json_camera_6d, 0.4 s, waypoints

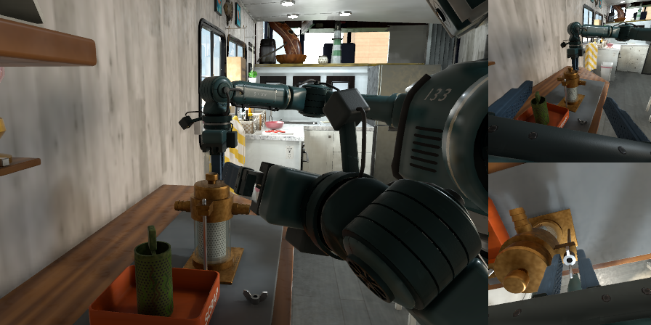R -61 38 879, 1 98 21, 15 -20 97, 24. L 40 24 425, -29 -12 95, 93 21 31, 110. Base. Camera 1316, 0 -98 -20
{"right": {"position": [-0.061, 0.038, 0.879], "rotation": [-0.989, -0.021, 0.145, 0.146, -0.204, 0.968], "gripper": 0.024}, "left": {"position": [0.040, 0.024, 0.425], "rotation": [0.237, -0.970, -0.054, 0.927, 0.209, 0.312], "gripper": 0.110}, "base": [0.000, 0.000, 0.000]}

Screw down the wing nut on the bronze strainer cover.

{"right": {"position": [-0.065, 0.032, 0.878], "rotation": [-0.989, -0.020, 0.145, 0.146, -0.204, 0.968], "gripper": 0.025}, "left": {"position": [0.040, 0.024, 0.425], "rotation": [0.237, -0.970, -0.054, 0.927, 0.209, 0.312], "gripper": 0.110}, "base": [0.000, 0.000, 0.000]}
